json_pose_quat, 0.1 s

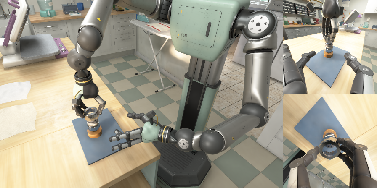R 654 -146 142, -1 -1 -100, 63 -78 0, 54, tips 0 -36 145, 23 27 147, 0 35 147, -23 26 147. L 602 5 137, 30 -95 -11, -95 -31 -1, 80, tips 0 50 145, 23 -103 129, 0 -48 147, -23 -102 129. Base. Camera 911 363 619, -60 -54 -59, -67 74 1
{"right": {"position": [0.654, -0.146, 0.142], "rotation": [0.003, 0.943, 0.333, -0.004], "gripper": 0.054, "thumb": [0.000, -0.036, 0.145], "index": [0.023, 0.027, 0.147], "middle": [0.000, 0.035, 0.147], "ring": [-0.023, 0.026, 0.147]}, "left": {"position": [0.602, 0.005, 0.137], "rotation": [0.392, 0.599, -0.440, 0.542], "gripper": 0.080, "thumb": [0.000, 0.050, 0.145], "index": [0.023, -0.103, 0.129], "middle": [0.000, -0.048, 0.147], "ring": [-0.023, -0.102, 0.129]}, "base": [0.000, 0.000, 0.000]}

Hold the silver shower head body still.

{"right": {"position": [0.654, -0.147, 0.142], "gripper": 0.039, "thumb": [0.000, -0.017, 0.141], "index": [0.023, 0.015, 0.145], "middle": [0.000, 0.025, 0.145], "ring": [-0.023, 0.015, 0.144]}, "left": {"position": [0.621, -0.043, 0.112], "rotation": [0.392, 0.600, -0.441, 0.541], "index": [0.023, -0.103, 0.130], "ring": [-0.023, -0.102, 0.130]}}
